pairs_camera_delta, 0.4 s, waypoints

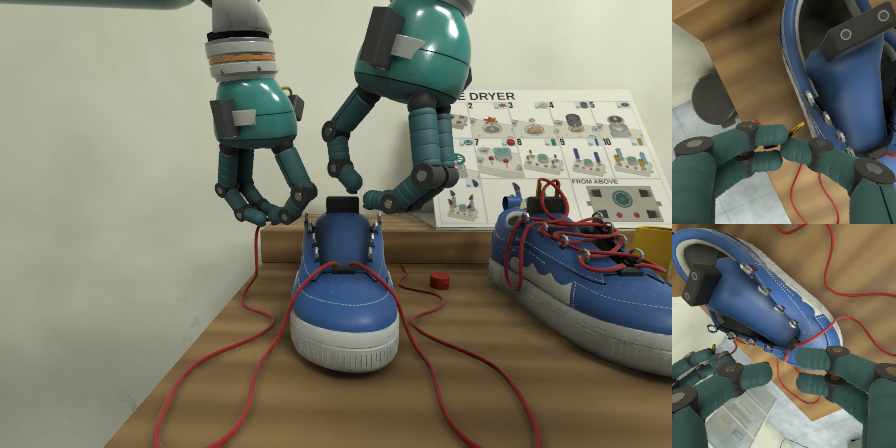R 25 -22 263, -27 88 39, 65 46 -60, 18, tips 0 -18 129, 12 17 130, -12 17 131. L -71 -1 332, 8 91 42, 87 14 -47, 0, tips 0 6 129, 12 -5 131, -12 -8 129. Base. Head 0 10. Camera 158, 0 -98 -17

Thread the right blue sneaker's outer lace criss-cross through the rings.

R: position x=-2 y=+21 z=-17 rotation rx=-2.2 ry=+5.9 rz=+2.0 grip=+1 thumb thumb_x=+0 thumb_y=+0 thumb_z=+0 index index_x=+0 index_y=+0 index_z=+0 middle middle_x=+0 middle_y=+0 middle_z=+0 | L: position x=+13 y=+11 z=-29 rotation rx=+4.4 ry=+16.1 rz=+3.4 thumb thumb_x=+0 thumb_y=-3 thumb_z=-1 index index_x=+0 index_y=+2 index_z=-1 middle middle_x=+0 middle_y=+0 middle_z=+0 | base forward=+0 left=+0 turn_left=+0.0 | head pan=+0.1 tilt=+0.0
